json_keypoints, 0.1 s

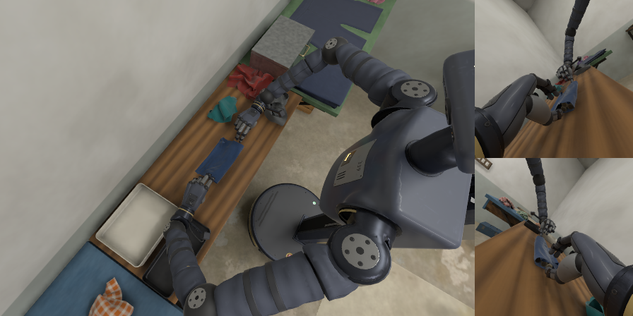R 478 -67 37, 6 70 -72, 5 71 70, 29, tips 15 25 124, 24 69 125, 7 69 125, -10 40 66, -21 39 59. L 479 183 48, 8 -73 -68, -7 67 -74, 29, tips 15 -25 124, 24 -69 126, 6 -69 125, -10 -40 66, -22 -39 59. Base. Camera 311 347 876, 14 -35 -92, -85 -52 7
{"right": {"points": [470.5, -150.7, 123.3, 476.4, -84.7, 20.3, 479.1, -49.7, 54.6], "thumb": [14.6, 24.8, 124.2], "index": [23.7, 68.8, 125.1], "middle": [6.6, 69.1, 125.2], "ring": [-9.8, 40.0, 65.8], "little": [-21.5, 39.5, 59.1]}, "left": {"points": [469.8, 270.4, 129.5, 477.6, 199.2, 30.1, 481.2, 166.2, 66.1], "thumb": [14.5, -25.1, 124.4], "index": [23.7, -68.9, 125.6], "middle": [6.3, -69.1, 125.5], "ring": [-10.2, -39.9, 66.0], "little": [-21.7, -39.1, 59.4]}, "base": [0.0, 0.0, 0.000]}

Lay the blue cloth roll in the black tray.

{"right": {"points": [472.0, -143.8, 118.1, 476.6, -74.8, 17.1, 478.2, -40.8, 52.2], "thumb": [14.7, 24.6, 124.2], "index": [23.7, 67.9, 125.0], "ring": [-9.8, 39.9, 65.8], "little": [-20.9, 39.5, 58.3]}, "left": {"points": [470.2, 263.8, 124.6, 477.1, 189.1, 27.7, 480.1, 157.2, 65.1], "thumb": [14.6, -24.8, 124.4], "middle": [6.3, -68.3, 125.4], "little": [-21.2, -39.3, 59.2]}, "base": [0.2, 0.0, 0.000]}
